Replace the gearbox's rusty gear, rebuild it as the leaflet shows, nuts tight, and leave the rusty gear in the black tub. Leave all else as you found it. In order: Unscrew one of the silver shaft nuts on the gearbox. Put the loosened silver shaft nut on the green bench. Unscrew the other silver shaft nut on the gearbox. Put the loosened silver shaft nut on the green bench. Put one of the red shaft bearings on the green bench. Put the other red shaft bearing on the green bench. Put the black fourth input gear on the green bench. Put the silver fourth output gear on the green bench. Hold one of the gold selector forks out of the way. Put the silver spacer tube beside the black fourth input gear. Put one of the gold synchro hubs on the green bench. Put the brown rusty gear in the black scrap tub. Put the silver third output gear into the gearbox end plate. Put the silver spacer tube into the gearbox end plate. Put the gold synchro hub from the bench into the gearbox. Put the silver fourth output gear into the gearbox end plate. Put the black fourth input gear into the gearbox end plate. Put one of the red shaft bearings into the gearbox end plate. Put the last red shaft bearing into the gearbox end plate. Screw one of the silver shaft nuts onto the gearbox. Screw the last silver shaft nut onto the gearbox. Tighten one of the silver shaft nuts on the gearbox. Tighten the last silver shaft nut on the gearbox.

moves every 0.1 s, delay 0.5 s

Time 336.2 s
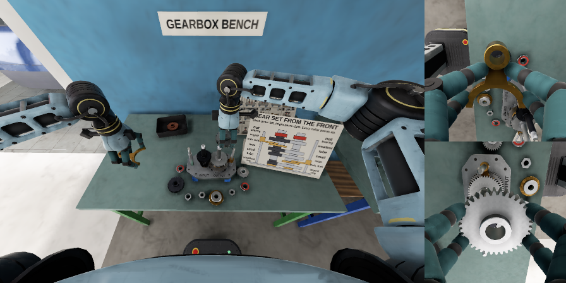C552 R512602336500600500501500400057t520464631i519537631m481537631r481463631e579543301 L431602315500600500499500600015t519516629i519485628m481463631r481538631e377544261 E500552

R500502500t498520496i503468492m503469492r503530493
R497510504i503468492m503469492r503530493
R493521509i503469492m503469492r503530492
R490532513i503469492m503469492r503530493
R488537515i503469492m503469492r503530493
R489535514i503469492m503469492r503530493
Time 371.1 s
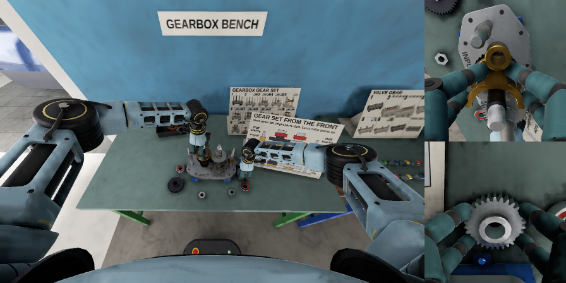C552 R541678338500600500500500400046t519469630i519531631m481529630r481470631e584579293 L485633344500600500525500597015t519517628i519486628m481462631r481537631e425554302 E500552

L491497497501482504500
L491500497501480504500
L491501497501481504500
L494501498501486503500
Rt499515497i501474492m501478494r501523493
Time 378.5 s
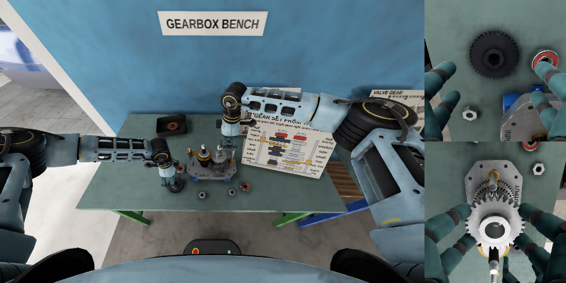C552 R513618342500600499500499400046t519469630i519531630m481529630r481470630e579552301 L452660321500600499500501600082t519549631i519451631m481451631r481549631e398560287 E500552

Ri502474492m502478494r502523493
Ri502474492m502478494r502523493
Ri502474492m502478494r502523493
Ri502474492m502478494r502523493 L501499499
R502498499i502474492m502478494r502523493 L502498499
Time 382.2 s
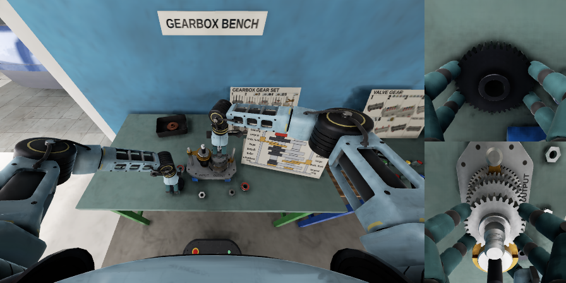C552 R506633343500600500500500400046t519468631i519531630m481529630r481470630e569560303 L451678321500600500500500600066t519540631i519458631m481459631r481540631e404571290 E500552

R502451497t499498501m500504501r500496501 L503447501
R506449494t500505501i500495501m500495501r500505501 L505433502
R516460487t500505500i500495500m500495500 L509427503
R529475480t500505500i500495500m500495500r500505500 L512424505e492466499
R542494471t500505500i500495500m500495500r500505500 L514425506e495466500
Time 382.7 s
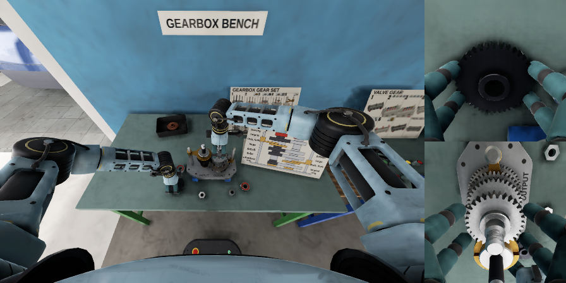C552 R506632343500600500498500400058t519462630i519536630m481535631r481464630e569559303 L451677320500600500500500600066t519540631i519458631m481459631r481540631e404570289 E500552

R551511465t500503499i500495499m500495499r500505499 L516425508e498468502
R552530463t500501500i500499500m500499500r500501500 L516426507e499469500
R548545465499499500500t500506499i500492499m500492499r500508499 L519427509e504472503
R541557469t500501500i500499500m500500501r500501500 L524432512e513475509
R536564473t500501500 L532441518e524477516
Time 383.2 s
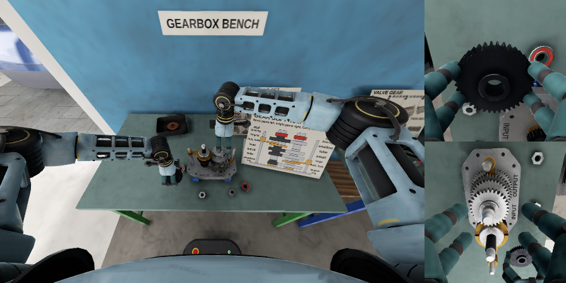C552 R510616340500600500498500400054t519465631i519535631m481535631r481465631e576552302 L453655321500600501500499600066t519540631i519458631m481459631r481540631e398559287 E500552

R533567475i500502500r500498500 L543456525e537484524
R532569476500499500500 L553471530e549491529
R530570478 L560485533e559499531
R526568480500499500500 L561495532e562505528
R518561485 L554500528e558506522
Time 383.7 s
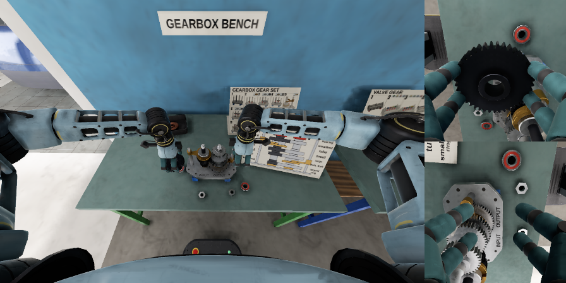C552 R528629328499600500499500400043t519470631i519529631m481529631r481471631e594555294 L460626326500600500500500600066t520540630i519458631m481459631r481540631e397548288 E500552

R510549490 L542501522
R504531494 L525500513
R501516497
hold
hold
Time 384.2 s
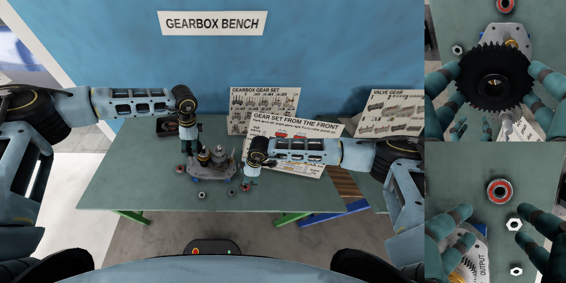C552 R539656320500600499500499400045t519469631i519530631m481531632r481469631e600565288 L480617338500600499500501600066t520540630i519458631m481459631r481540631e414544298 E500552

hold
hold
L500498499
R499499499
R498499499
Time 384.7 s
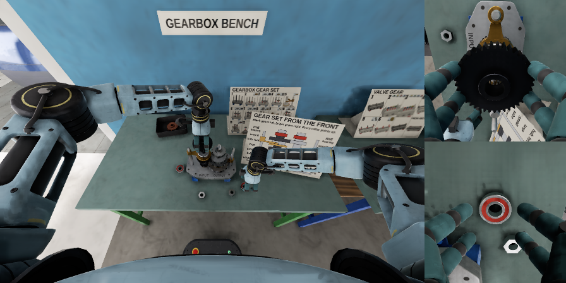C552 R541666318500600500500500400045t519469631i519530631m481531632r481469631e599571287 L488618343500600500500500600066t520540630i519458631m481459631r481540631e426546302 E500552

hold
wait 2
R499508499 L499504499
R499516499 L499511499t499480497i501531494m501530494r501471494
R499523499 L498518499t499482498i501529495m501528495r501473495
R499525499 L499522499t499483498i501528495m501527495r501475495
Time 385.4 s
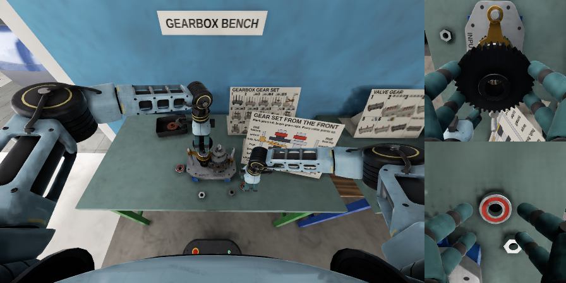C552 R541666318500600500500500400045t519469631i519530631m481531632r481469631e599571287 L489618343500600500500500600066t520540630i519458631m481459631r481540631e426546302 E500552

R500524498 L499525499i501527496m501526496r501476496
R499521498t500506500i500495500m500493499r500506500 L499527499t499484498i501526496m501525496r501477496
R500515498t500512500i500489500m500487499r500512500 L499526498i501525496m501524496r501477496
Rt500512500i500489500 L499522499t499485499i501525497m501524497r501478497
Rt500502500i500498500m500498500r500502500 L499513499i501525497m501524497r501478497
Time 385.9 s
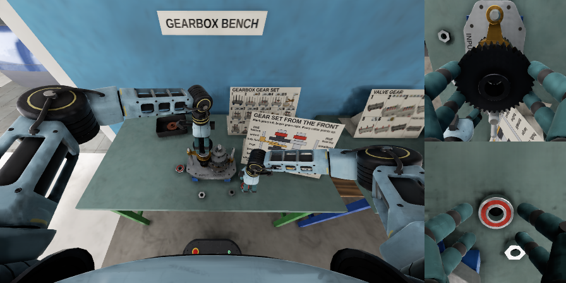C552 R541671318500600499500499400045t519469631i519530631m481531632r481469631e597573288 L488622343500600500500500600066t519540631i519458631m481459631r481540631e426547302 E500552

Rt500503498i500494498m500493498r500506498 Li501525497m501524497r501478497
Rt500508496i500486495m500485494r500513495 Li501524497m501524497r501478497
Rt500513496i500480493m500478492r500520493 Li501524497m501523497r501478497
Rt500512496r500519493 Li501524497m501523497r501479497
Rt500509498i500486496m500484495r500515495 Li501524497m501523497r501479497
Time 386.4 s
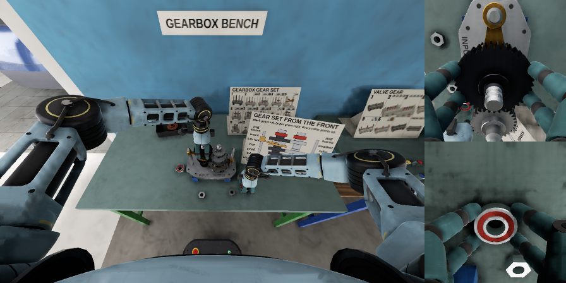C552 R541678318500600500500500400029t519478631i519523631m481523631r481478631e595577288 L488632343500600500500500600067t519540631i519458631m481458631r481540631e427553302 E500552

Rt499506498i500489497m500488496r500512496 L499500499t499489499i501518498m501518498r501484498
L499500499500501500500t500496500i500506500m500506500r500495500
Lt500501500i500499500m500499500r500501500
L499500499500502500500t500503500i500497500m500497500r500503500
L499497498500502500500t500505500i500495500m500495500r500505500
L499485498t500509500i500493500m500492500r500509500
R499497499 L499470498t500507500m500494500
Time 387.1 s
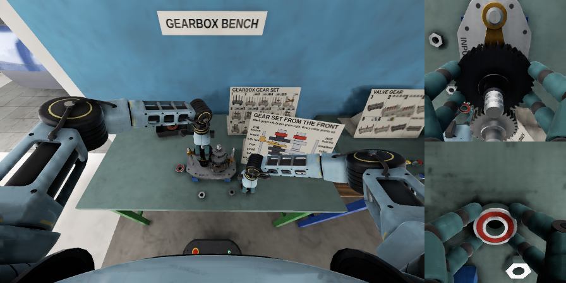C552 R541678318500600500500500400026t519479630i519521630m481521630r481479630e595577288 L488633343500600500500500600067t519540631i519457631m481458631r481540631e428553302 E500552

R499484499 L499456498t500504500i500498500m500498500r500505500
R499468499e509482501 L498451498t500492500i500506500m500506500r500494500
R499449500 L491462498t500487500i500512500m500511500r500488500
R497436501t500508498i500488496m500486496r500513496 L482479499t500487500i500512500m500511500
R493429503t500509498i500486495m500484495r500515495 L466501499t500488500i500512500m500511500r500489500
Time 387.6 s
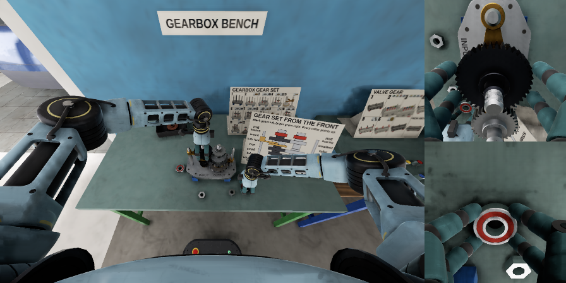C552 R541678318500600500500500400027t519479630i519521630m481521630r481479630e595577288 L488631343500600500502500600080t519548631i519451631m481452631r481546631e428553302 E500552

R488426507t500510497i500483494m500482494r500517494 L452518499t500495500i500511500m500511500r500495500
R481427512t500511497i500482494m500481493r500518494 L442529499t500495500i500505500m500505500r500495500
R475429516r500518493e490472514 L437536499500499500500i500505500m500505500r500495500
R469432519i500483494e481473519 L440542499t500497499i500503499m500503499r500495499
R466435523 L445549498t500492499i500511498m500511498r500488498
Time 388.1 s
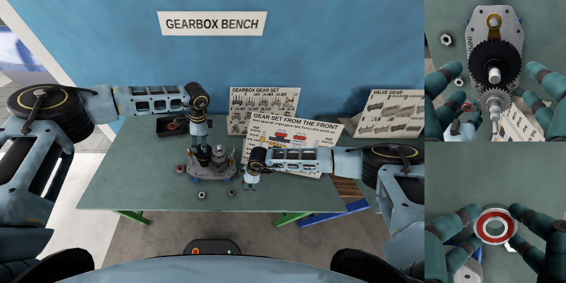C552 R540663319499600500500500400026t519479630i519521630m481521630r481479630e598571288 L485618343500600500502500600062t519537631i519460631m481459631r481539631e423546301 E500552

R461439526 L457557498500499500500t500497500i500505499m500505499r500495499
R457445529 L468564498t500502501i500499501m500500501r500501501
R451457533 L480569499i500496501m500496501r500504501
R448469537 L489571499500499501500e517534504
R450483534 L496564498
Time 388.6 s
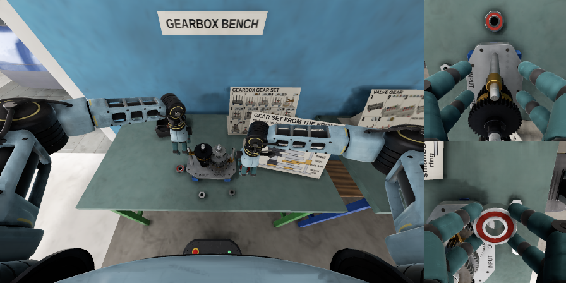C552 R534639323500600500500500400025t519479630i519521630m481521630r481479630e599560290 L466628343500600500501500600048t519531631i519468631m481467631r481533631e410550296 E500552

R457492529 L499553498
R472498518 L501534498
hold
hold
hold
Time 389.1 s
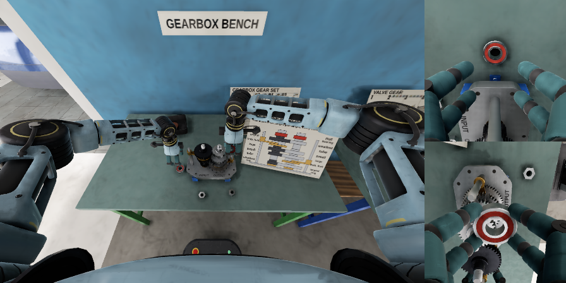C552 R518620335500600499500499400025t520479630i519521630m481521630r481479630e584553299 L454652343500600499500501600045t519531631i519470631m481470631r481530631e407561294 E500552

R501500499501500500500
hold
R500501499 L500501499
R500506499 L500508499
R500513499 L500516499
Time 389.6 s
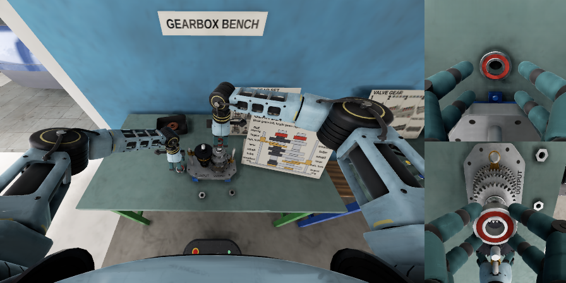C552 R507618343500600499500499400025t520480630i519521630m481520630r481479630e572553303 L454667343500600499500501600046t519531631i519470631m481469631r481530631e412568295 E500552

R500519499 L500523499
R500522499 L500525498
R500522499 L500524499
R500519498i501483493m501482493r501518493 L501522498
R500513498i501483493m501482493r501518493 L501515498
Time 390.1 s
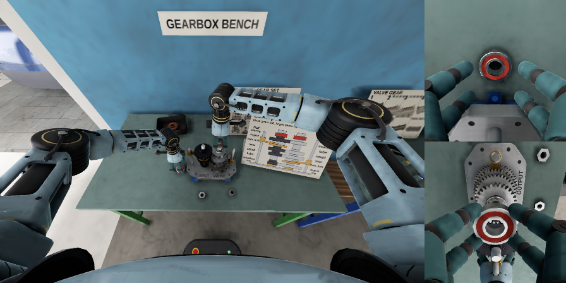C552 R506619343500600500500500400025t520480630i519521630m481520630r481479630e571553303 L454668343500600499500501600046t519531631i519470631m481469631r481530631e412569295 E500552

R500510499t498510497i501483494m501482493r501518494
Ri501483494m501482493r501518494 L500503500
Ri501482494m501482493r501518494 Lt500494500i500506500m500506500r500494500
Ri501482494m501482493r501517494 Lt500488500i500512500m500512500r500488500
Ri501482494m501481493r501517494 Lt500488500i500512500m500512500r500488500
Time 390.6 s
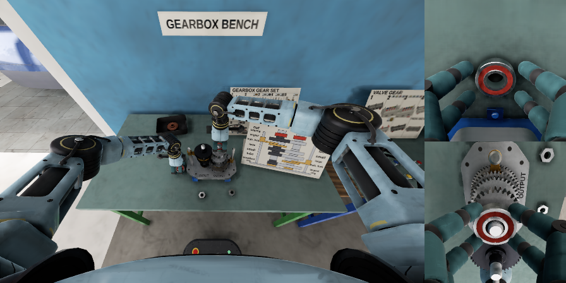C552 R506627343500600500500500400025t520480630i519521630m481520630r481479630e570557303 L454677343500600499500501600046t519531631i519469631m481469631r481530631e416575295 E500552

Ri501482494m501482493r501517494 Lt500498499i500503499m500503499r500497499
Ri502482494m502482493r502517494 Lt500497498i500507497m500507497r500493497
Ri502482494m502482493r502517494 Lt500492497i500514495m500514495r500486495
Ri502482494m502481493r502517494 Lt500489496i500517494m500517494r500483494
Ri502482494m502481493r502517494 Lt500493498i500512497m500512497r500487496
